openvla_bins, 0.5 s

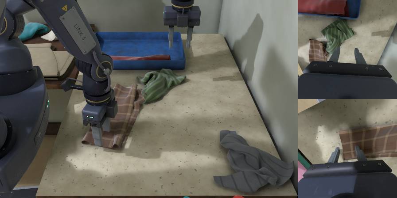R -128 98 849, 0 81 59, 25 -57 78, 50. L 102 -183 1014, 0 81 59, 100 1 0, 46. Base. Camera 611, 0 -81 -59

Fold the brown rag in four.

130 136 135 128 129 127 115 128 128 128 128 128 128 106 128 128 128
